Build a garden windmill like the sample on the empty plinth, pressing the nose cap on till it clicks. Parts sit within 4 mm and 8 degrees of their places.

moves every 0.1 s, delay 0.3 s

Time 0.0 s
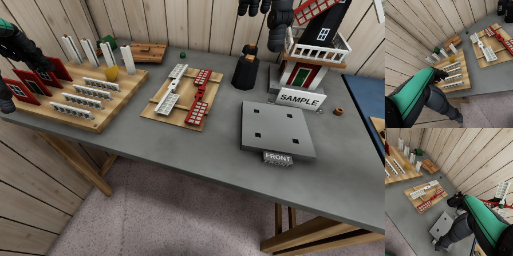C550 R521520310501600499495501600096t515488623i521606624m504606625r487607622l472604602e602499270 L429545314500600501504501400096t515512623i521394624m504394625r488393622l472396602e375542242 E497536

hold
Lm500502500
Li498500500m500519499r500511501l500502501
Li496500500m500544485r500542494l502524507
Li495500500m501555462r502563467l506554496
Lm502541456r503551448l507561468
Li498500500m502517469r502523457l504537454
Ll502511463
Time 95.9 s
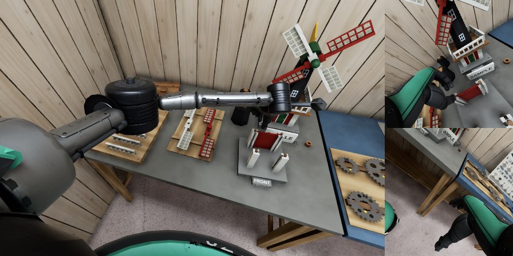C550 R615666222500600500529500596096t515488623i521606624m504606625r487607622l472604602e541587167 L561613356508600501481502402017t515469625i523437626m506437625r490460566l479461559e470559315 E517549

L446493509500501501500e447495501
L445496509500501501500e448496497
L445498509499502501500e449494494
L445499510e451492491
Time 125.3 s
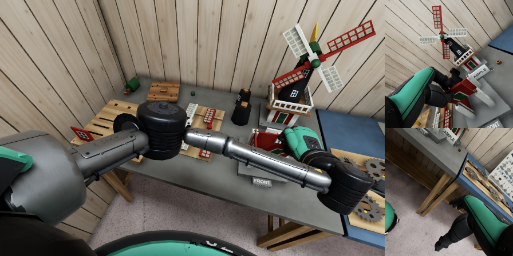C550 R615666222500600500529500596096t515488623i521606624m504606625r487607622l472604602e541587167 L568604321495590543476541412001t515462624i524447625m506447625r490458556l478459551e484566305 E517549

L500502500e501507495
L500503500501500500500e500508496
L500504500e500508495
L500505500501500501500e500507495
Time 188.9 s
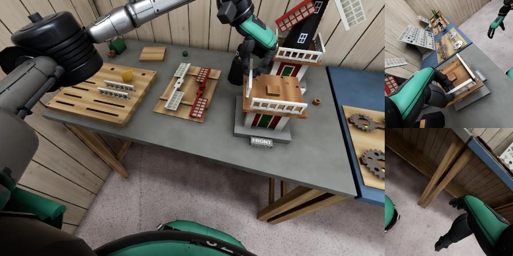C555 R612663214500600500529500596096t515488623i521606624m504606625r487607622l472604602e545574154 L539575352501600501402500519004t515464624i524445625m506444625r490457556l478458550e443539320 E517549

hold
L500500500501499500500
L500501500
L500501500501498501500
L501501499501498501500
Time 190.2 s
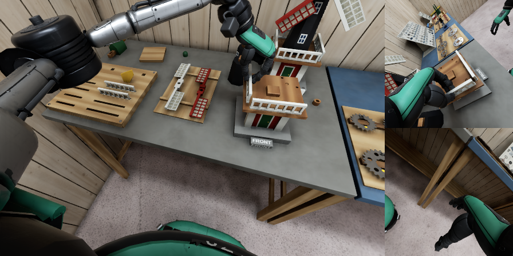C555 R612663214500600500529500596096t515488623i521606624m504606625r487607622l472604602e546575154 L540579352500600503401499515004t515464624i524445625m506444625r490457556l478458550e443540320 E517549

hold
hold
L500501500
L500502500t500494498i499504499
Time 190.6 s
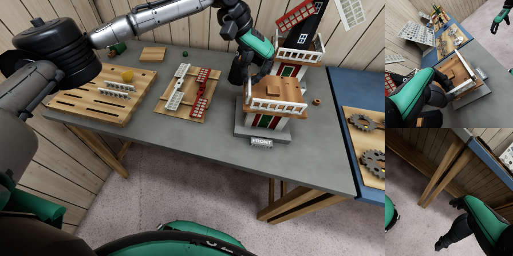C555 R612663214500600500529500596096t515488623i521606624m504606625r487607622l472604602e546575154 L540580352500600503401499515004t515464624i524445625m506444625r490457556l478458550e443541319 E517549

L500502500t500498500i500501500m500501500
Lt500501500i500499500m500499500
Lt500501500m500499500
Lt500502500i500498500m500498500
Lt500502500i500497500m500497500
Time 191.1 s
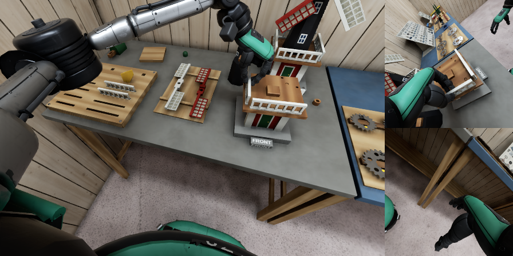C555 R612663214500600500529500596096t515488623i521606624m504606625r487607622l472604602e546575154 L540581352500600503401499515005t515464624i524445626m506444625r490457556l478458550e443541319 E517549

Lt500505500i500493500m500494500r500501501l500501501
Li500493500r500501502l501503503
Lm500496500r500502506l500501504
Lr500501504l501502504
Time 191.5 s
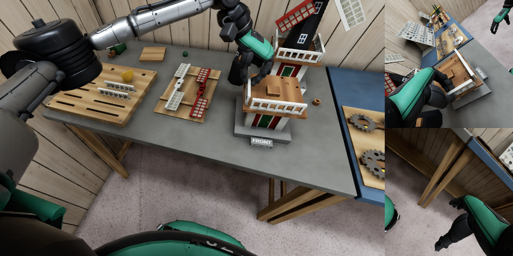C555 R612663214500600500529500596096t515488623i521606624m504606625r487607622l472604602e546575154 L540581352500600503401499515009t515466625i524443626m506442625r490457556l478458550e443541319 E517549

L500498500r500501507l500501505
L499490500r500501505
L497481500r500501504l500499503
L489480502500499500500l501500502
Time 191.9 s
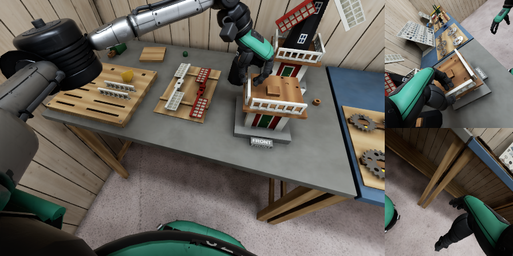C555 R612663214500600500529500596096t515488623i521606624m504606625r487607622l472604602e546575154 L540581352500600503401499515019t515470624i524436626m506436625r490459560l478460554e443541319 E517549

L478483504500496500500
L465491507500491500500
L455496509500486500500e456496492
L450501510499483499500e452498488
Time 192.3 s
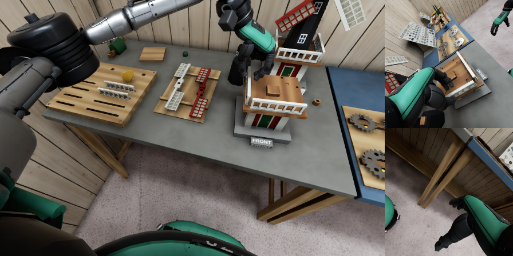C555 R612663214500600500529500596096t515488623i521606624m504606625r487607622l472604602e545575154 L538575353500600503401499515020t515471624i524436626m506436625r490460565l478461559e441539320 E517549

L449504510499482499500e452498484
L449507510499482500500
L450508510500482500500
L451509511500481500500
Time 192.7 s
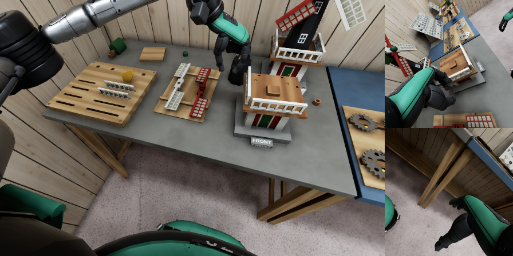C555 R612663214500600500529500596096t515488623i521606624m504606625r487607622l472604602e546574154 L520573356500600503400500496020t515471624i524436626m506436625r490460566l479461559e424537316 E517549

L451510511500481500500
L451511510499482500500
L450512510499482500500
L451512510500481500500
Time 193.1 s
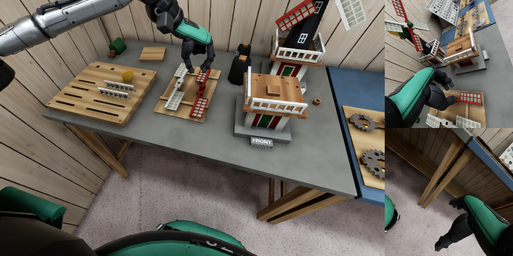C555 R612663214500600500529500596096t515488623i521606624m504606625r487607622l472604602e546574154 L499576361500600503405501470020t515471624i524436626m506436625r490460566l479461559e406538308 E517549

L451513510500481500500
L452514510500482500500
L452515511500482500500
L452516510500481500500
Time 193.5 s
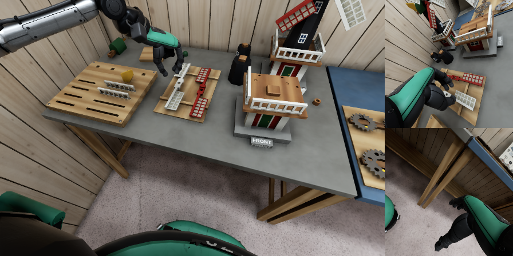C555 R612663214500600500529500596096t515488623i521606624m504606625r487607622l472604602e546574154 L478581365500600503417502445020t515471624i524436626m506436625r490460566l479461559e393538297 E517549

L452516510500481500500
L452517510500482500500
L453519510500482500500
L454521510500481500500
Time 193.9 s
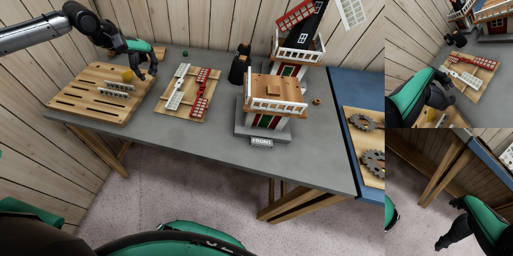C555 R612663214500600500529500596096t515488623i521606624m504606625r487607622l472604602e546574154 L457587369500600502435502424020t515471624i524436626m506436625r490460566l479461559e385537287 E517549

L456522510500482500500
L462524508500487500500
L470525506500491500500
L482524504
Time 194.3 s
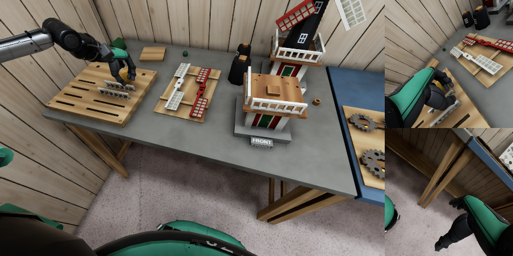C555 R612663214500600500529500596096t515488623i521606624m504606625r487607622l472604602e546574154 L437595374500600502457502410020t515471624i524436626m506436625r490460566l479461559e381536280 E517549

L492519502
L498511501
hold
hold
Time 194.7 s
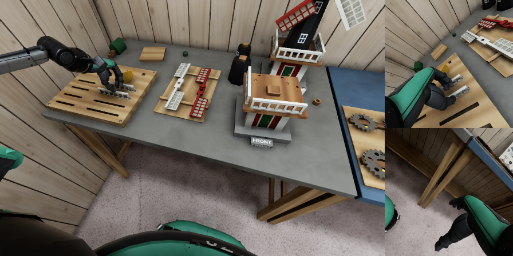C555 R612663214500600500529500596096t515488623i521606624m504606625r487607622l472604602e546574154 L424606376501600502471502404020t515471624i524436626m506436625r490460566l479461559e381536279 E517549

hold
L499504499500499500500
L499507499t500497500i500504500m500503500
L500506499t500494500i500506500m500505500
Li500506500
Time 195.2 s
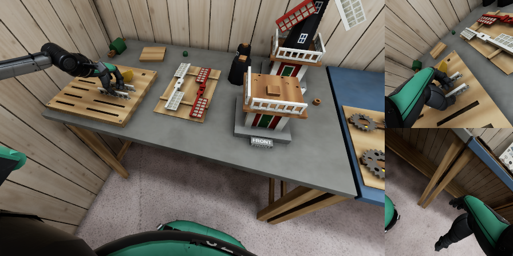C555 R612663214500600500529500596096t515488623i521606624m504606625r487607622l472604602e546574154 L424608377500600502471502404020t515471624i524436626m506436625r490460566l479461559e381537279 E517549

Lt500495500i500506500m500505500
Lt500495500i500506500m500505500
Lt500495500i499507500m500505500
Lt500500499i499502499m500505500
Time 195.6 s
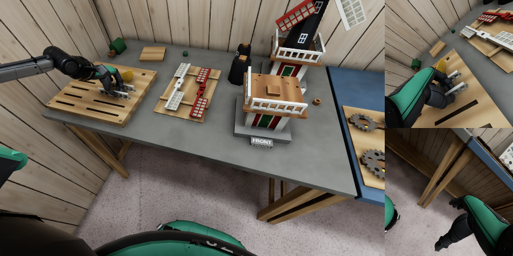C555 R612663214500600500529500596096t515488623i521606624m504606625r487607622l472604602e546574154 L423611376500600502471502404012t515467625i524440626m506439625r490460566l479461559e381537279 E517549

Lt501495498i499504498m500501499
Lt501489496i499505497m500502498r500500498l500499498
Lt501488496r500500497l501500497
L500498500t501489497m500503498l501500497
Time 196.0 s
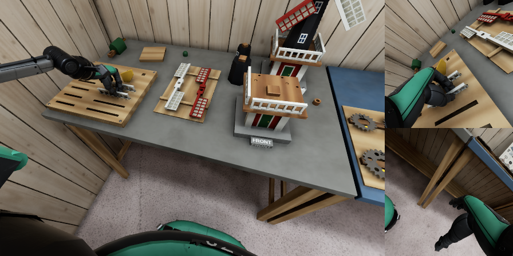C555 R612663214500600500529500596096t515488623i521606624m504606625r487607622l472604602e546574154 L423610376500600502471502404005t515465625i524445627m506444626r490460566l479461559e381537279 E517549

L500491500t501491497i498506498r500500497l501500497
L501484500r500500497
L508478498500501500500l500500498
L518475496500503500500r500500497l500500498
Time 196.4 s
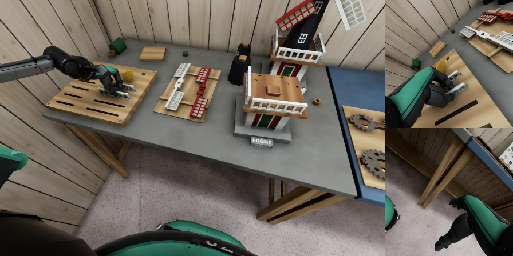C555 R612663214500600500529500596096t515488623i521606624m504606625r487607622l472604602e546574154 L423611376500600502471502404004t515463624i524444626m506444625r490460564l479461557e381537279 E517549

L530473493500507500500
L540473490500511501500r500499497l500499498
L546474489500513500500
L548476489499514500500e506500513
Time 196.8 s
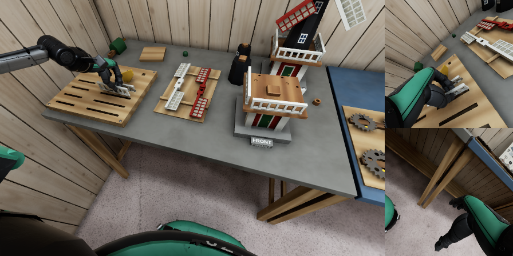C555 R612663214500600500529500596096t515488623i521606624m504606625r487607622l472604602e546574154 L427602375501600502470502405004t514463624i524445626m507444625r491460560l479461554e381536278 E517549

L549478489499515500500r499499499l500499499e509498517
L550479488500515500500
L550480487500515500500
L550481488499515500500r500498499l500499499
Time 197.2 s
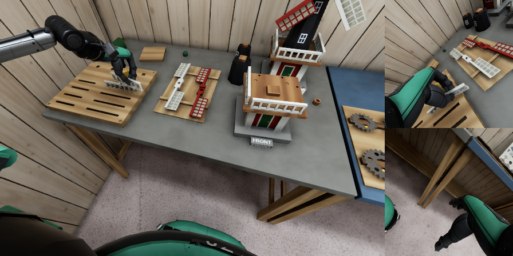C555 R612663214500600500529500596096t515488623i521606624m504606625r487607622l472604602e546574154 L443593372501600502456502410004t514463624i524445626m507444625r491459557l479460552e382536282 E517549

L550481488499515500500
L550482488500515500500
L551482488500515499500
L551483488500514499500
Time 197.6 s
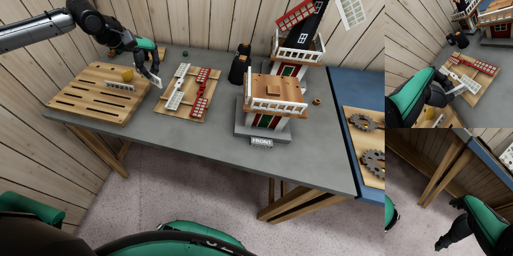C555 R612663214500600500529500596096t515488623i521606624m504606625r487607622l472604602e546574154 L466583366500600502435501424004t514463624i524445626m507444625r490458557l478459551e388536290 E517549

L551484488500514500500e529498526
L551485488500515500500e531496525
L551486488500515500500
L551486488500514499500
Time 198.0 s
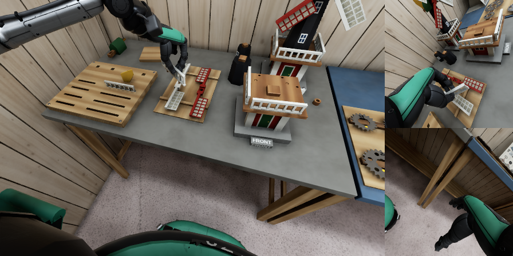C555 R612663214500600500529500596096t515488623i521606624m504606625r487607622l472604602e546574154 L485576361501600501422501438004t514463624i524445626m507444625r490457556l478458551e397537301 E517549

L552486487500514499500
L552487487500515500500
L552489487500515500500e543494516
L552490488500514499500
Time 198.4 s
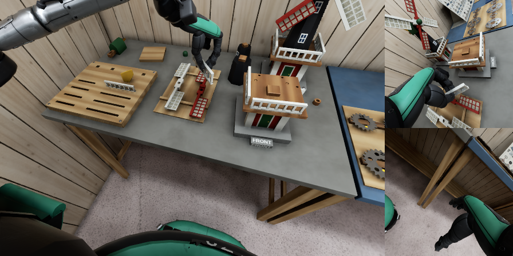C555 R612663214500600500529500596096t515488623i521606624m504606625r487607622l472604602e546574154 L510569355501600501409501458004t514463624i524445626m507444625r490457556l478458551e412536311 E517549

L552491488500514499500
L552492487500515500500
L553494487501515500500t502491498i499505499m499505498
L553496487501514499500
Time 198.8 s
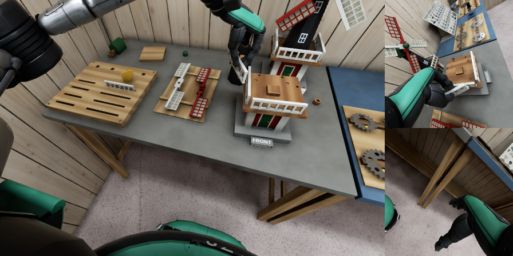C555 R612663214500600500529500596096t515488623i521606624m504606625r487607622l472604602e545574154 L532564350501600501402501478004t514463624i524445626m507444625r490457556l478458551e431534318 E517549

L552500487500514499500e555496495
L550504488500514499500e554496490
L543511490501511499500
L533517492501508499500
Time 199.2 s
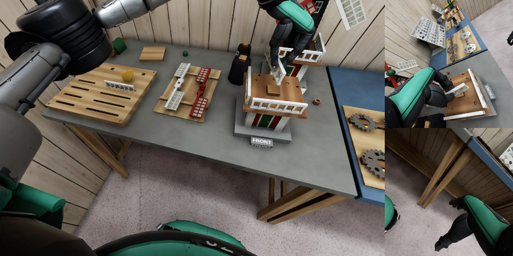C555 R612663214500600500529500596096t515488623i521606624m504606625r487607622l472604602e545574154 L554562345501600501400501500004t515463624i524445626m506444625r490457556l478458551e453533320 E517549

L520523496501504500500
L510525498500502500500
L503523500
L501518501
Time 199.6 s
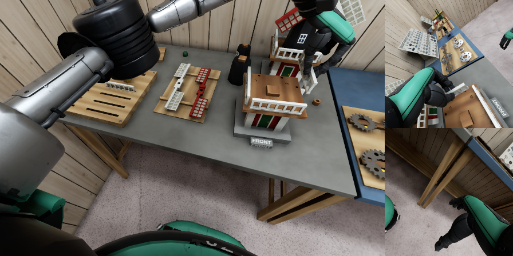C555 R612663214500600500529500596096t515488623i521606624m504606625r487607622l472604602e545575154 L573567340501600501401501517004t515463625i524445626m506444625r490457556l478458551e473533315 E517549

L500510500
hold
hold
hold
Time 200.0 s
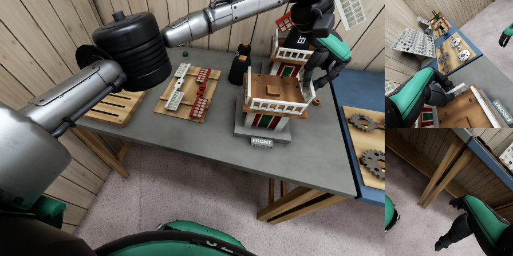C555 R612663214500600500529500596096t515488623i521606624m504606625r487607622l472604602e546574154 L576575340501600500402500519004t515463625i524445626m506444625r490457556l478458551e477538313 E517549

hold
hold
L499500501
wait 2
L500499500
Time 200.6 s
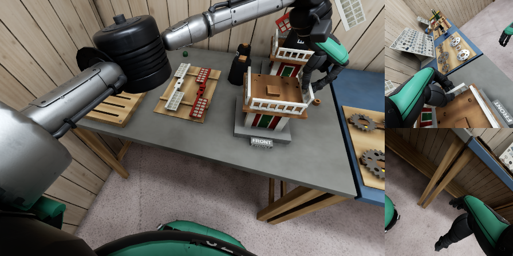C555 R612663214500600500529500596096t515488623i521606624m504606625r487607622l472604602e546574154 L576577340501600501402501519004t515463625i524445626m506444625r490457556l478458551e476538313 E517549

Lt500491497m500503498
hold
L500500500499500500500
L500501500498499500500
L500502500497498501500
hold
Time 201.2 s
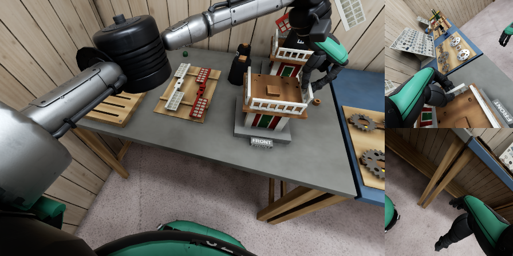C555 R612663214500600500529500596096t515488623i521606624m504606625r487607622l472604602e546574154 L575577340501600501402501519004t514463624i524445626m506443625r490457556l478458551e476538314 E517549

L500501499498499500500
L500502499499500500500
L500503500
L500504500
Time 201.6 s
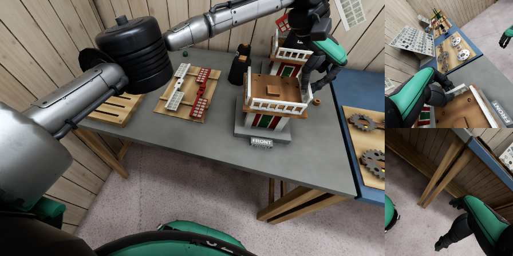C555 R612663214500600500529500596096t515488623i521606624m504606625r487607622l472604602e546574154 L575578340500600497401500517004t514463624i524445626m506443625r490457556l478458551e477539313 E517549

L500505500t502492498i499505498m500505499
L500505500
hold
hold
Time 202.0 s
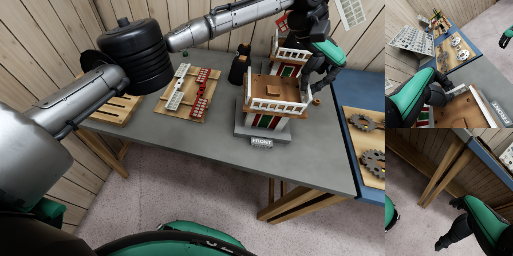C555 R612663214500600500529500596096t515488623i521606624m504606625r487607622l472604602e546574154 L576579340500600496401500517004t514463624i524445626m506443625r490457556l478458551e477539313 E517549

hold
L500500500
L499497500
L499495500
L500494500
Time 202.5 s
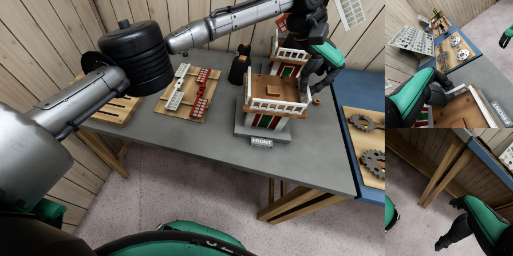C555 R612663214500600500529500596096t515488623i521606624m504606625r487607622l472604602e546575154 L576580340500600496401501517004t514463625i524445626m506444626r490457556l478458551e477540313 E517549

L500496500
L500498500
hold
hold
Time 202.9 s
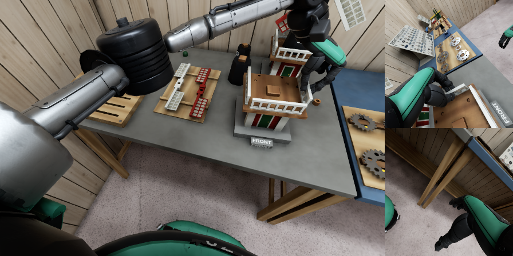C555 R612663214500600500529500596096t515488623i521606624m504606625r487607622l472604602e546574154 L575578340500600496401501517004t514464625i524445626m506444626r490457556l478458551e477539313 E517549

L500500500500499499500
L500500499500497499500
L500500499500497498500
L500500500501497498500
L499501500
